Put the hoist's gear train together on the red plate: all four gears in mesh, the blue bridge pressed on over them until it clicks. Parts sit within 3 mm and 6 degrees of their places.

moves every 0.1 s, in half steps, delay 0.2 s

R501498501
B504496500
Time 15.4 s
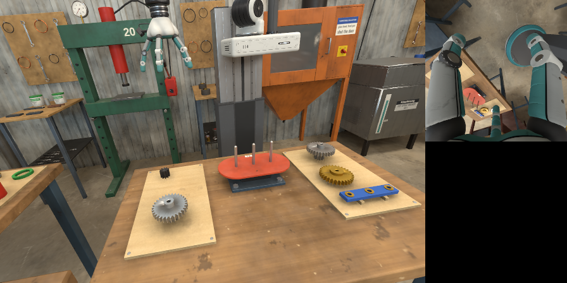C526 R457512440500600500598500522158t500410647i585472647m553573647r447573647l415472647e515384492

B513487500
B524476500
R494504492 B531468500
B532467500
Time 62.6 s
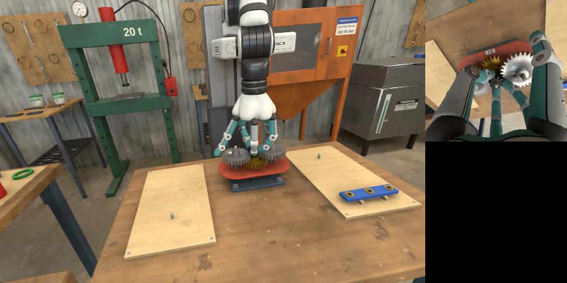C526 R522564367500600500546500411020t500482645i590471645m511515645r490515646l405469643e524415423

R499496501m500501500r500501500
Rt500500499m500501500r500501500
Rt500499500i502499499m500501500r499501500l498499499
Rt500495500i506498498m503505500r496505500l495498496
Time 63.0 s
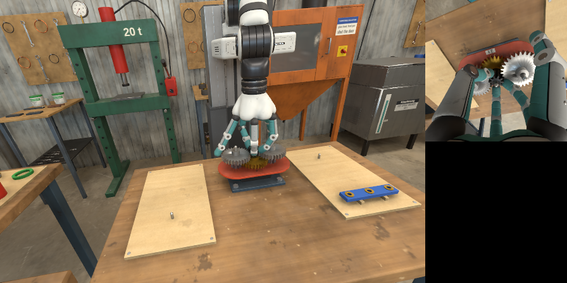C526 R522563367500600500546500411024t500480646i589471644m512516646r489516647l406470644e524415423

Rt500492500i511497494m505507500r494507499l490496493
Rt500493500i516495490m505507500l488496491
Rt500496501i514495490m502504501r497503500l487496490
R499490501t500499501i512496491m500501501l491497492
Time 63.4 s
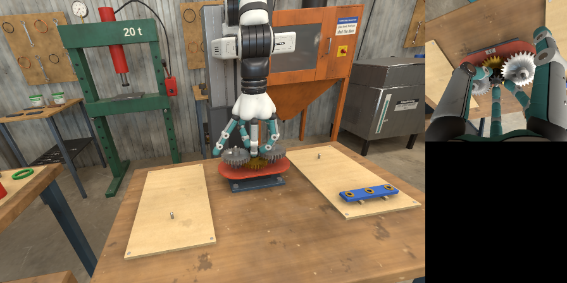C526 R521563367500600500546500411035t500474646i597469641m515521646r485521646l400467640e524415423

R499468501i507497494r500500501
R510448498i505499496
R540450485l496499496
R572466471500502500500l497499498
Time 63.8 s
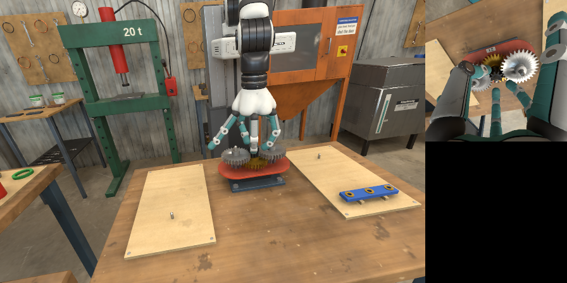C526 R522559367500600500546500411040t500472647i611464631m516523647r483523647l391465633e524413424

R593482459500508500500
R598492456500512500500l496499496
R598496456500516497500l497499497
R595502459500518497500
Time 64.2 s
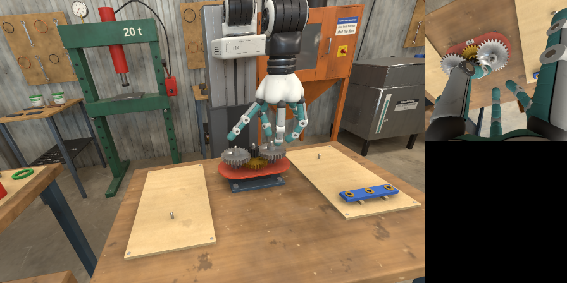C526 R537553360499600500543500410040t500472647i613464629m516523647r483523647l390464632e532411426

R593516459499520499500
R590534460500522500500
R586548461500520500500
R582556463499518499500
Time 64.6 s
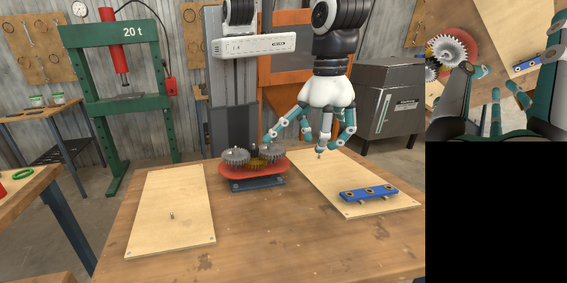C526 R558555351500600500530500404040t500472647i613464629m516523647r483523647l387464629e542418422

R580558464499516499500
R573554466499514499500
R558542474
R539528484497502497500
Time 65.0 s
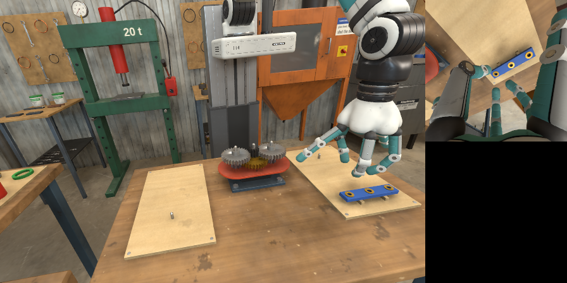C526 R576567342499600501516501401040t500472647i613464629m516523647r483523647l387464629e552435416

R517512493
R504502498499500499500
hold
hold
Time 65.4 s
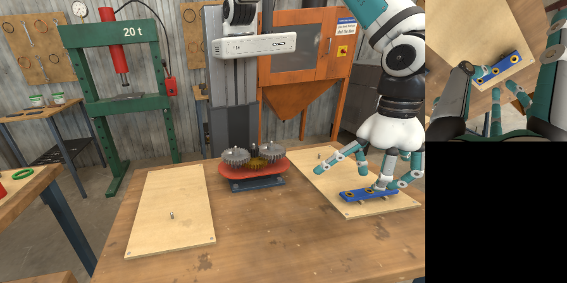C526 R584573339500600500514500401040t500472647i613464629m516523647r483523647l387464629e557446414

hold
hold
R496496502
R494496500
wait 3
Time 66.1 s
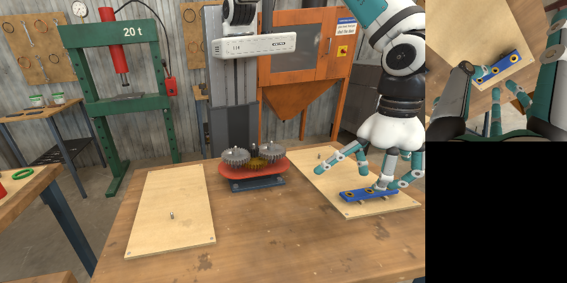C526 R584573339500600500514500401040t500472647i613464629m516523647r483523647l387464629e557446414

R497518503
R499538504
R499546504
R497538503
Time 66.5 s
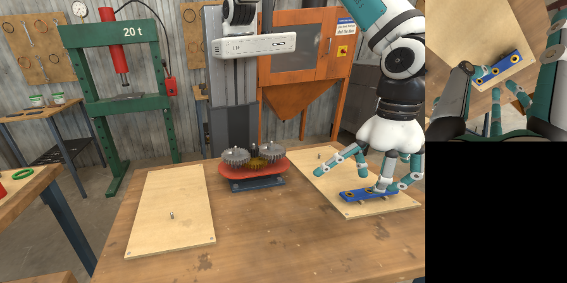C526 R584574339500600499514499401040t500472647i613464629m516523647r483523647l387464629e557447414

R497522503
hold
R499498501
hold
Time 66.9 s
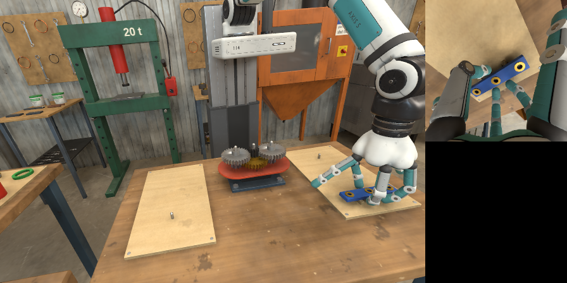C526 R584582339500600500514500401040t500472647i613464629m516523647r483523647l387464629e557453413

Rt500502500m499498500r502498500
Rt500506500m497495500r504495500
Rt500509500m495493500r505493500
Rt500511500m494491500r506491500
Rt500503498m498497498r502497498
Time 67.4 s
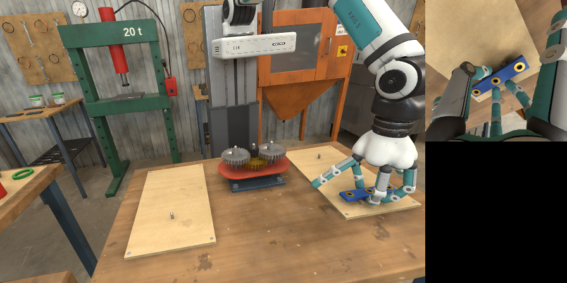C526 R584583339500600500514500401036t500474647i613464629m515521647r485521647l387464629e557453413

Rt500511493i497500502m494492494r506492494l504501503
Rt500521485i495501505m489485488r511485488l506502505
Rt500526483i494502505m487482486r513481486l506502505
R497490500i494502505m488482487l506502505
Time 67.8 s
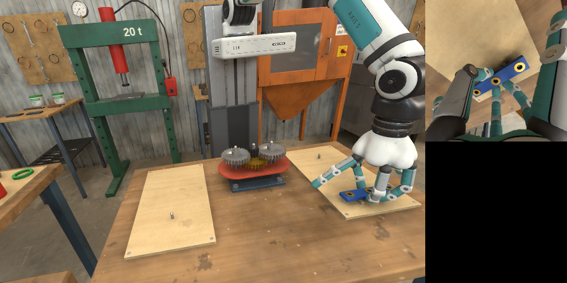C526 R584583339500600500514500401026t500479647i612464630m512517646r488517647l388464630e557453413

R495470503t500525484i494502505m489481487r512480487l506502505
R486448506i494502505l506502505
R463434518i494502504m490480487l506502504
R436430529i494502504r511480486l506502504
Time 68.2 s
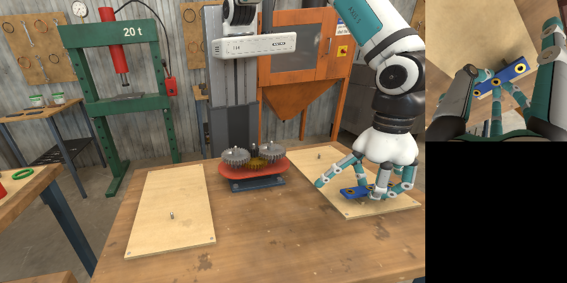C526 R583579339500600499514499401022t500481645i605466636m510516645r490516645l396466637e557451413

R420432536i495502503l507502504
R418434537i494502504r510480486l507502504
R418438537i494502503l507502504
R416442537
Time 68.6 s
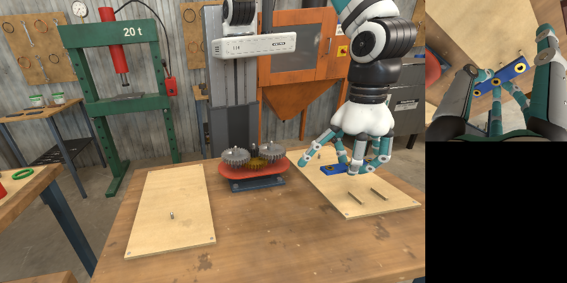C526 R572567344500600499514499401022t500480645i599468640m510516645r490516645l402468641e551434416

R410456540i497501501r509480487l504501502
R406472542i496501502l503501501
R403490545
R402498544
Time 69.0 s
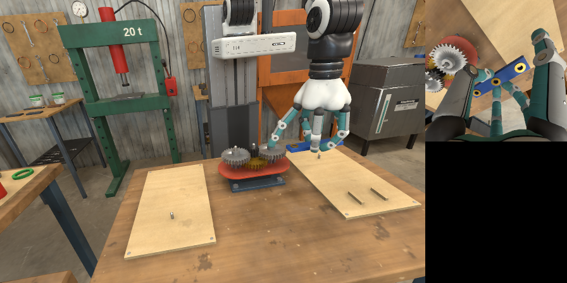C526 R554556352500600499514499401022t500480645i592470644m510516645r490516645l409470644e541418422

R402502544m491480488r509479487
R405502544
R424502537501500501500
R446500527
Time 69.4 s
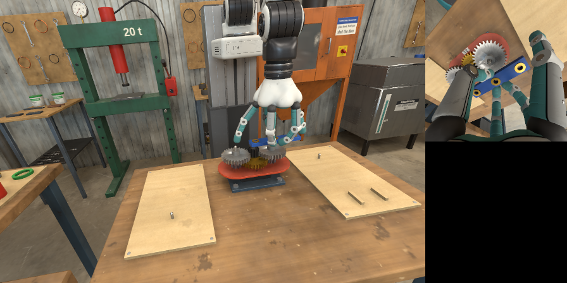C526 R534555361501600499514499401022t500480645i589471645m510516645r490516645l411471645e531412425

R471498514
hold
hold
Rm492479487r509479486
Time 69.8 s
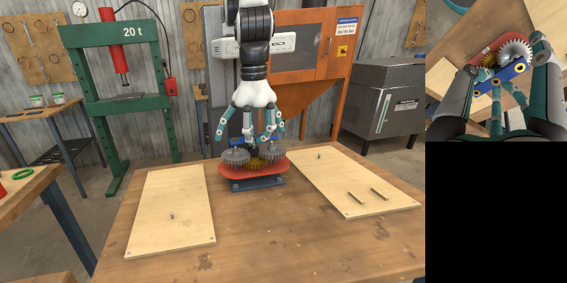C526 R521556367500600500514500401022t500480646i589471645m510516645r490516645l411471645e524410427

hold
hold
hold
R500498503t500526483r508479487
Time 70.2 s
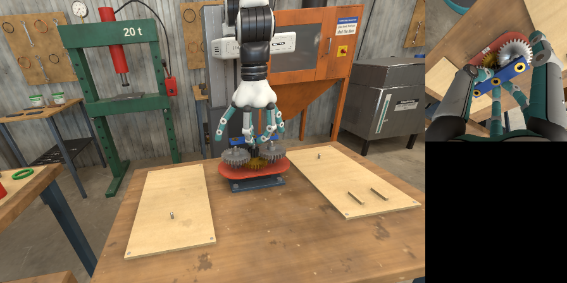C526 R521556367500600500514500401022t500480646i589471645m511515645r490516645l411471645e524410427

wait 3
R499508501
R499518501
R499522501m493479487r507478487
R499522501
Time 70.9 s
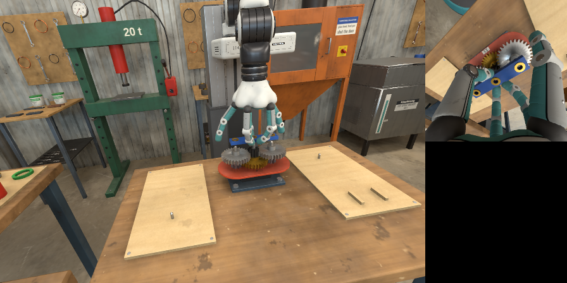C526 R521557367500600500514500401022t500480646i589471645m511515645r490516645l411471645e524411426

R499518501
R499514501
R497516503
R497520503
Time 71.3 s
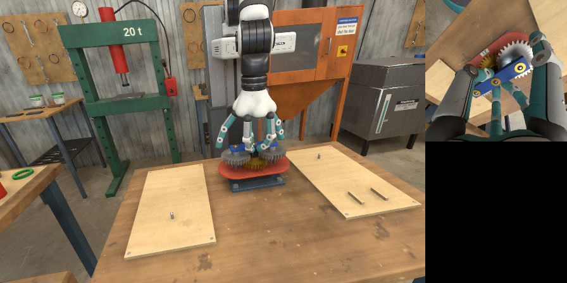C526 R521561367500600500514500401022t500480646i589471645m511515645r489515645l411471645e524414424

R499522504m488482487r513482487
R499522504
R499522504
hold
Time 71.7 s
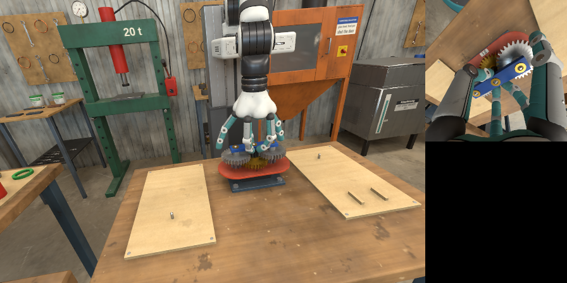C526 R521562367500600500514500401021t500480645i589471645m510515644r490515645l411471645e524415423

R499520501
hold
R499518501
R499508501
R499498501
R499492501
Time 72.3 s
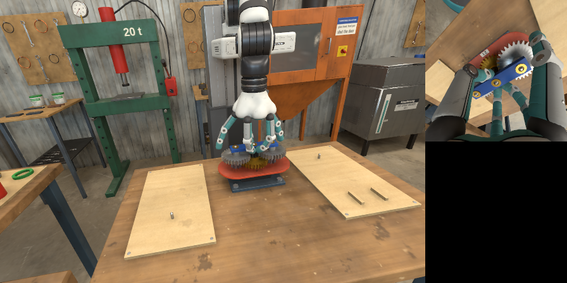C526 R521562367500600500514500401021t500481645i589471645m509516644r492516644l411471645e524415423

R499486501
hold
hold
R499490501t500519488m492485490r508485490
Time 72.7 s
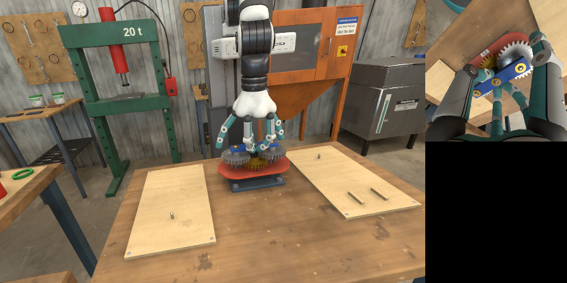C526 R521562367500600501514501401021t500481645i589471645m509516645r492516645l411471645e524414424

Rt500507497m497495497r503495497
Rt500499500m500501500r499500500
hold
Rt500500499m501501500r499501500
Rt500500499m501501500r499501500
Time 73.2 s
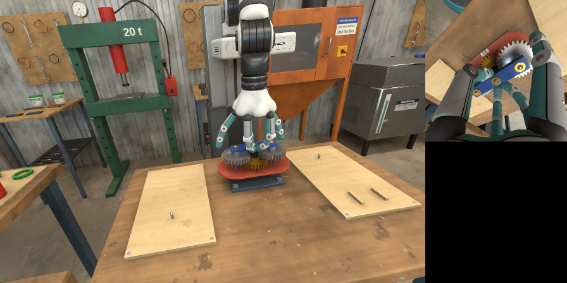C526 R521561367500600500514500401023t500479646i589471645m508517645r492517645l411471645e524414424

Rt500498499m503502500r498502500
Rt500493500i508497496m506505500r494506500l492497496
Rt500491501i513496492m507506501r493506501l487496492
Rt500494501i515495491m506505501r493505501l487496492
Ri513496491m504503501l487496491
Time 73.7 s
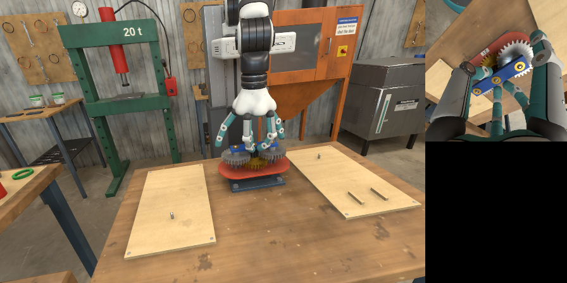C526 R521560367500600500514500401034t500474645i593470644m512521645r488521646l408470643e524413424

Ri512496491l491497493
R499494501l493498495
R499474501i505498495l495498496
R499448504i503499497
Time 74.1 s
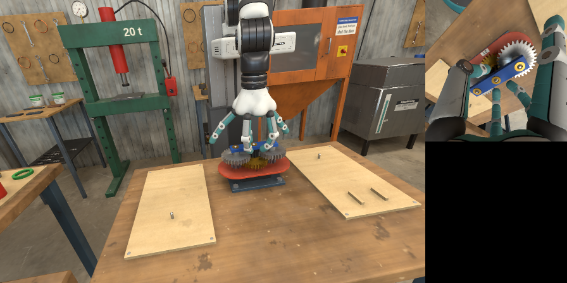C526 R521560367500600500514500401044t500469646i609465633m517525646r483525647l393465634e524413424

R497422516l496499497
R495406530r499500500
R491408549
R489420563m501500500
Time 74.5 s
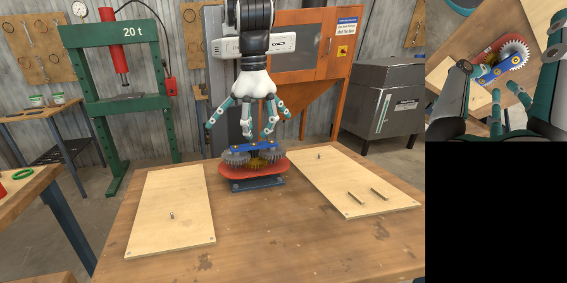C526 R521551368500600500514500401044t500469646i612463630m517525646r483525647l389464631e524406430

R492440557
R494458543
R496480523
hold
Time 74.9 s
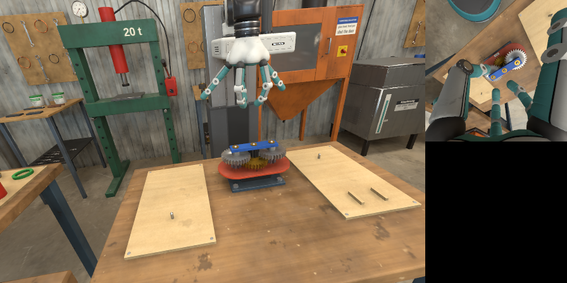C526 R519534379500600499514499401045t500469646i613463629m518525646r482525647l387463629e524393445

R499500501501502499500
hold
R499498501500500500500
hold
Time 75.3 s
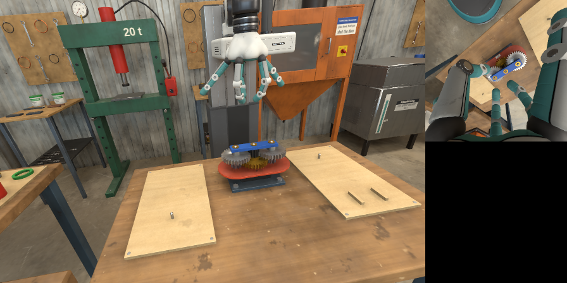C526 R519531382500600500513500401045t500469646i613463629m518525646r482525647l387463629e524391448

hold
hold
hold
hold
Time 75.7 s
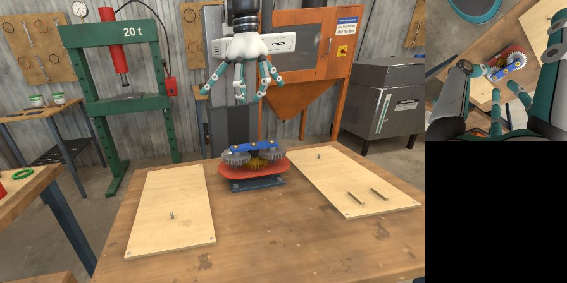C526 R519531382500600500514500401045t500469646i613463629m518525646r482525647l387463629e524391448

hold
hold
hold
hold
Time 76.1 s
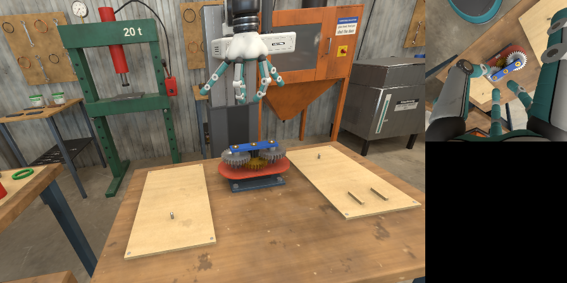C526 R519531382500600500514500401045t500469646i613463629m518525646r482525647l387463629e524391448

hold
hold
hold
hold
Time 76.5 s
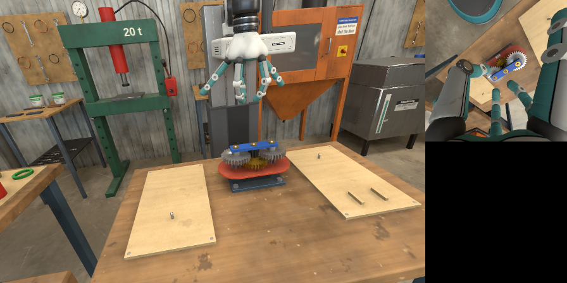C526 R519531382500600500514500401045t500469646i613463629m518525646r482525647l387463629e524391448

done
